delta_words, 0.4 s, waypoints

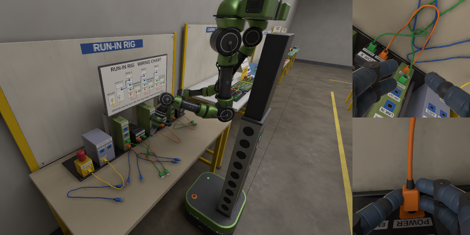R 84 789 1439, -10 99 2, -56 -4 -83, 12, tips 0 -15 144, 12 14 146, -12 14 146. L -115 600 855, -29 91 30, -19 26 -95, 31, tips 0 24 145, 12 -23 147, -12 -23 146. Base. Camera 843, 2 50 87, 100 -5 0

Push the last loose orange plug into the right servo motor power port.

R left 13 up 2 away 9 tipaway 0 close 12t500514495i500487495m500489496 L right 1 close 1t500500500i500500500m500500500 B500500500
